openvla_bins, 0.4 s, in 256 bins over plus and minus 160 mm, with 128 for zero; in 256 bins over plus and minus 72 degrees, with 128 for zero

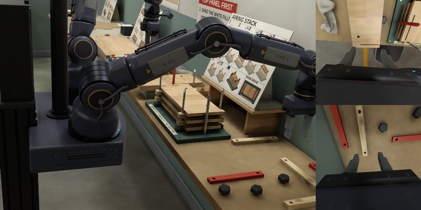R 426 88 1177, -8 93 36, -94 5 -33, 50. L -37 -256 1703, -8 93 36, 31 37 -88, 66. Base. Camera 606, 8 -93 -36

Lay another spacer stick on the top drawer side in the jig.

127 127 128 128 128 128 116 127 128 128 128 128 128 153 139 118 129
